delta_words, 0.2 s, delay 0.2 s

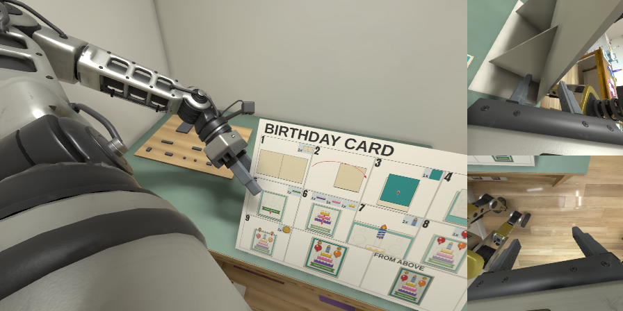R 388 287 -104, 0 100 0, 100 0 -7, 100. L 49 323 255, 63 55 -54, -27 -50 -82, 50. Base. Head 49 44. Camera 1324, 0 69 72, 100 0 0

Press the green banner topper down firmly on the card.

R right 0 L left 15 up 13 away 12 tipaway 0 open 50 B500500500 E500500
